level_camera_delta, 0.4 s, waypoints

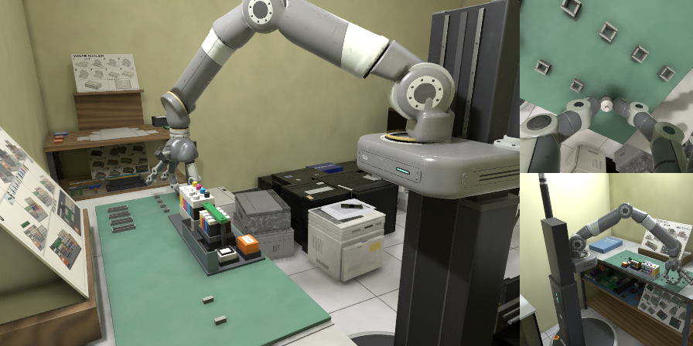R -258 360 1061, -4 100 3, -84 -5 55, 14, tips 0 -19 176, 30 125 157, 0 18 178, -30 122 159. Camera 394, -1 28 96, 100 3 0

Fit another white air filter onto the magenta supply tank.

R500475495500499500486t500508497i500487511m500488495r500487509
